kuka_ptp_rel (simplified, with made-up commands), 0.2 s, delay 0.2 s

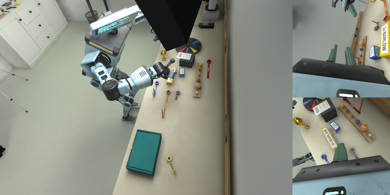R joints 138 51 -104 96 119 -52 -28, 595 -179 201, 27 59 -76, 91 -42 0, 0. L joints 116 61 -105 124 -71 -25 64, 538 110 216, 61 -78 13, 0 -15 -99, 25. Torso joints 361. Base. Camera 742 -998 1082, -26 54 -80, 96 25 -14

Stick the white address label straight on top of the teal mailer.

R: PTP_REL {A1 -0.04, A2 0.03, A3 0.01, A4 -0.04, A5 0.04, A6 -0.01, A7 -0.08}
L: PTP_REL {A1 0.03, A2 -0.07, A3 -0.02, A4 -0.01, A5 0.13, A6 -0.01, A7 -0.12}
SET_base({forward 2.5, left 22.8, turn_left 0.01})
